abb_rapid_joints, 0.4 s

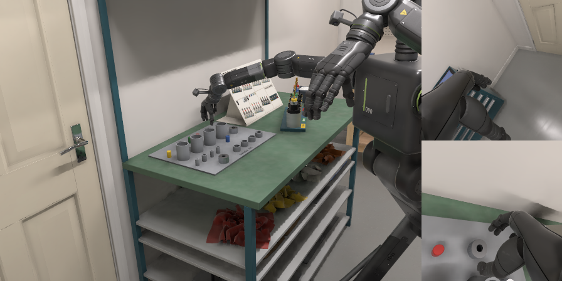R joints 90 70 -107 56 -117 63 -102, 455 -722 79, 0 0 -100, 18 -98 0, 62, tips 15 9 124, 23 85 126, 6 85 126, -10 40 66, -22 39 60. L joints 124 61 -79 111 86 -105 61, 407 291 422, 0 0 -100, -97 -25 0, 96, tips 15 12 123, 21 -106 124, 4 -106 125, -13 -107 122, -28 -104 102. Torso joints 338. Base. Camera 819 998 668, -20 -91 -37, -97 23 -5
T_ROB_R: MoveAbsJ [89.9,69.9,-107.3,55.7,-117.3,62.8,-101.6], vmax, fine, tool0;
T_ROB_R: g_MoveTo 61.8;
T_ROB_R: Set_thumb [15.3,8.5,124.3];
T_ROB_R: Set_index [23.2,85.5,125.5];
T_ROB_R: Set_middle [6.5,85.3,125.5];
T_ROB_R: Set_ring [-10.0,40.0,66.1];
T_ROB_R: Set_little [-21.5,39.1,59.7];
T_ROB_L: MoveAbsJ [123.8,60.5,-78.7,111.0,85.8,-105.1,60.7], vmax, fine, tool0;
T_ROB_L: g_MoveTo 96.0;
T_ROB_L: Set_thumb [15.1,12.0,123.1];
T_ROB_L: Set_index [21.1,-105.7,124.2];
T_ROB_L: Set_middle [4.0,-106.2,125.3];
T_ROB_L: Set_ring [-12.5,-106.9,121.5];
T_ROB_L: Set_little [-28.1,-104.4,102.2];
Set_torso [337.9];
Set_base [0.0,0.0,0.0];

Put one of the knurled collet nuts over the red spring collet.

T_ROB_R: MoveAbsJ [87.4,68.7,-107.6,53.8,-117.1,60.5,-100.0], vmax, fine, tool0;
T_ROB_R: Set_thumb [15.4,8.8,124.3];
T_ROB_R: Set_index [23.3,85.7,125.6];
T_ROB_R: Set_middle [6.5,85.7,125.5];
T_ROB_R: Set_ring [-10.1,39.9,66.3];
T_ROB_R: Set_little [-21.1,39.3,59.9];
